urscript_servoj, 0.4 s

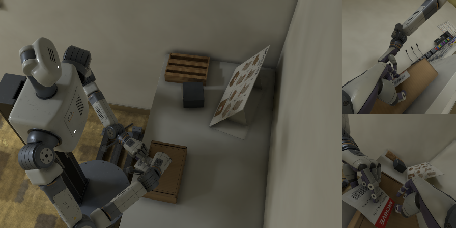R joints 30 30 -59 97 74 -42 -43, 445 25 101, 7 30 -95, 16 94 31, 8, tips 7 30 124, 15 62 125, 6 44 74, -10 40 66, -21 39 59. L joints -18 25 -43 100 43 24 -35, 363 20 62, 67 -42 -61, -52 33 -79, 24, tips 15 -24 123, 14 -81 126, 7 -44 67, -10 -41 60, -21 -40 54. Torso joints 769. Camera 686 -720 1793, -13 51 -85, 98 20 -3
servoj([0.5242, 0.5292, -1.0268, 1.6975, 1.2997, -0.7339, -0.7520]) # right
rq_move(234) # right
set_thumb([0.007, 0.030, 0.124]) # right
set_index([0.015, 0.062, 0.125]) # right
set_middle([0.006, 0.044, 0.074]) # right
set_ring([-0.010, 0.040, 0.066]) # right
set_little([-0.021, 0.039, 0.059]) # right
servoj([-0.3203, 0.4448, -0.7458, 1.7485, 0.7462, 0.4217, -0.6084]) # left
rq_move(192) # left
set_thumb([0.015, -0.024, 0.123]) # left
set_index([0.014, -0.081, 0.126]) # left
set_middle([0.007, -0.044, 0.067]) # left
set_ring([-0.010, -0.041, 0.060]) # left
set_little([-0.021, -0.040, 0.054]) # left
set_torso([0.769])

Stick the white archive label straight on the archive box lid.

servoj([0.5050, 0.5374, -1.0326, 1.7129, 1.2920, -0.7300, -0.7403]) # right
rq_move(218) # right
set_thumb([0.025, 0.024, 0.126]) # right
set_middle([0.006, 0.043, 0.074]) # right
servoj([-0.3172, 0.4253, -0.7271, 1.7291, 0.7625, 0.3752, -0.6232]) # left
rq_move(231) # left
set_thumb([0.015, -0.023, 0.124]) # left
set_index([0.016, -0.060, 0.124]) # left
set_torso([0.768])
